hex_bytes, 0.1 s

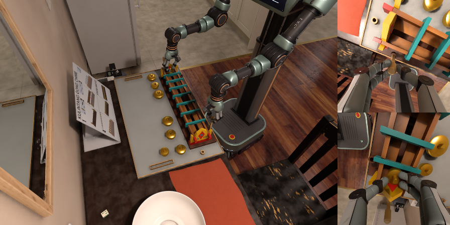R 13 932 1128, -4 100 2, -79 -2 -61, 21, tips 0 -20 146, 12 18 147, -12 19 146. L 221 908 709, 1 100 -1, -61 1 79, 6, tips 0 12 145, 12 -12 146, -12 -11 146. Base. Camera 1800, 0 77 63, 100 0 0

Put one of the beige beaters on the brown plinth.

8028057C2800800800D46800800800800800800800800800800800800800800800FFF80084F8298007BB8238007BB825800800800
